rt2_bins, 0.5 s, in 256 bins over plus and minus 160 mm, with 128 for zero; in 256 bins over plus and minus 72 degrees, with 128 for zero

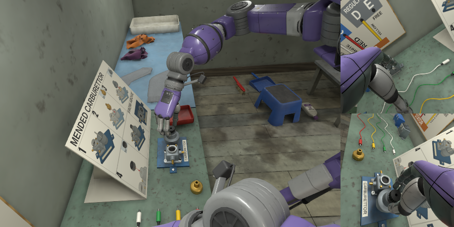R 516 -185 99, -1 -1 -100, 55 83 -1, 34, tips 15 22 124, 23 72 126, 6 71 126, -10 40 66. L 537 237 200, 0 0 -100, -100 0 0, 96, tips 15 12 123, 21 -106 124, 4 -106 125, -13 -107 122. Camera 500 348 623, 2 -76 -65, -100 2 -6

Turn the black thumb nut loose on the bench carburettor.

0 128 128 128 129 128 53 164 128 128 128 128 128 128 128 128 128 128 128 128 128 128 128 128 128 128 0 128 128 128 128 128 128 128 128 128 128 128 128
